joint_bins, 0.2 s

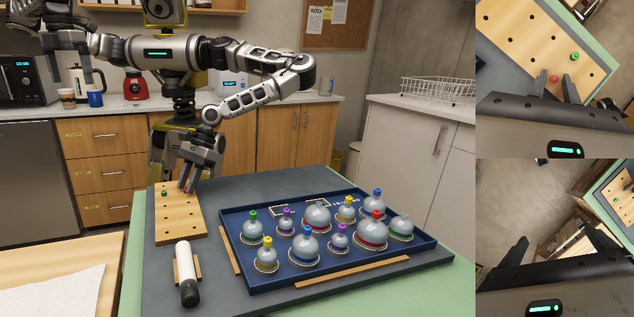R joints 112 31 -89 103 -68 97 -106, 393 -90 1130, 0 0 -100, 0 100 0, 110. L joints 65 73 -98 126 -140 46 47, 395 245 854, 46 -20 -86, -40 -92 0, 31. Torso joints 439. Base. Camera 956 593 1207, -87 -30 -38, -33 94 0

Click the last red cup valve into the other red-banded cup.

128 128 128 128 128 128 128 255 128 128 128 128 129 127 125 0 128 128 128 128
